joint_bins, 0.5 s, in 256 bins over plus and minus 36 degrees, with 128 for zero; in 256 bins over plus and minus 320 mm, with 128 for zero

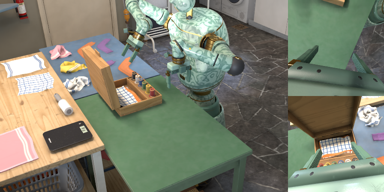R joints 140 15 -108 110 110 -86 121, 523 -20 1061, 59 1 -80, 0 -100 0, 94. L joints 117 75 -83 121 156 -135 10, 402 349 1030, 0 0 -100, -100 0 0, 109. Torso joints 239. Base. Camera 1271 1749 1966, -37 -77 -52, -89 46 -5

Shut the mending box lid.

116 126 124 116 125 135 117 217 112 120 131 116 122 129 123 253 146 128 128 128
